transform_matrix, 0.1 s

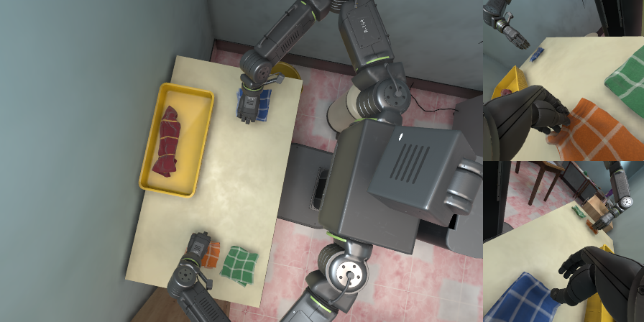R 386 -162 93, 1 -10 -99, -9 99 -10, 27, tips 13 19 105, 17 59 105, 3 59 105, -10 59 102, -23 62 92. L 423 316 36, 1 8 -100, 9 99 8, 0, tips 11 -39 104, 18 -45 106, 4 -45 107, -10 -38 102, -23 -40 92. Base. Camera 356 79 995, 2 -7 -100, -96 -27 0
right matrix: -0.996 -0.091 0.008 0.386 -0.091 0.990 -0.104 -0.162 0.001 -0.104 -0.995 0.093; gripper: 0.027; thumb: 0.013 0.019 0.105; index: 0.017 0.059 0.105; middle: 0.003 0.059 0.105; ring: -0.010 0.059 0.102; little: -0.023 0.062 0.092
left matrix: -0.995 0.095 0.005 0.423 0.095 0.992 0.084 0.316 0.003 0.084 -0.996 0.036; gripper: 0.000; thumb: 0.011 -0.039 0.104; index: 0.018 -0.045 0.106; middle: 0.004 -0.045 0.107; ring: -0.010 -0.038 0.102; little: -0.023 -0.040 0.092
base: 0.000 0.000 0.000

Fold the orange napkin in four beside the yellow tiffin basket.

right matrix: -0.996 -0.091 0.008 0.386 -0.091 0.990 -0.104 -0.162 0.002 -0.104 -0.995 0.092
left matrix: -0.995 0.095 0.004 0.424 0.095 0.992 0.086 0.316 0.004 0.086 -0.996 0.040; thumb: 0.017 -0.071 0.088; index: 0.016 -0.027 0.098; middle: 0.004 -0.032 0.100
